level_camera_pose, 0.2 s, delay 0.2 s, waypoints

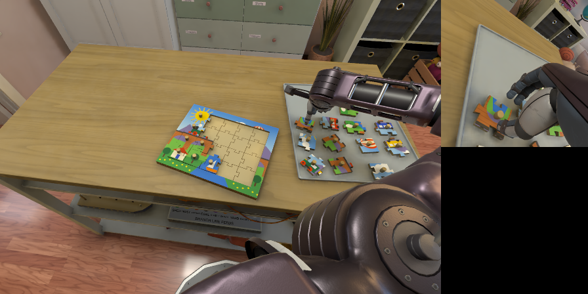R 269 479 455, 0 100 0, 53 0 85, 31, tips 12 17 105, 20 61 106, 5 61 105, -9 34 56, -18 33 50. Base. Head -34 55. Camera 534, 0 82 57, 100 0 0
R567620364500600500553500585031t500500500i500500500m500500500r500500500l500500500 B500500500 E500500

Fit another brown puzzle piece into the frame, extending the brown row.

R567622364500600500552500586018t500507500i500494500m500495500r500500499 E503499
